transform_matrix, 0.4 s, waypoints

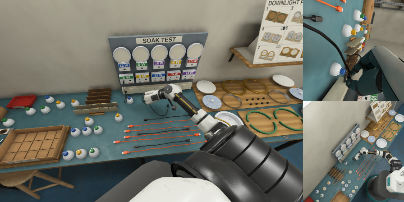R 520 -333 101, 82 -1 -57, 0 100 -1, 0, tips 15 38 125, 16 60 127, 7 45 63, -10 43 56, -22 42 51. Base. Head -36 50. Camera 54 -51 717, 52 -38 -77, -59 -81 0
matrix: -0.569 0.001 0.823 0.520 -0.007 1.000 -0.006 -0.333 -0.823 -0.009 -0.569 0.101; gripper: 0.000; thumb: 0.015 0.038 0.125; index: 0.016 0.060 0.127; middle: 0.007 0.045 0.063; ring: -0.010 0.043 0.056; little: -0.022 0.042 0.051
base: 0.000 0.000 0.000
head: -0.629 0.868

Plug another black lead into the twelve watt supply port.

matrix: -0.531 0.306 0.790 0.532 0.167 0.952 -0.257 -0.400 -0.831 -0.005 -0.556 0.083; thumb: 0.017 0.051 0.119; index: 0.019 0.045 0.121; little: -0.021 0.041 0.052
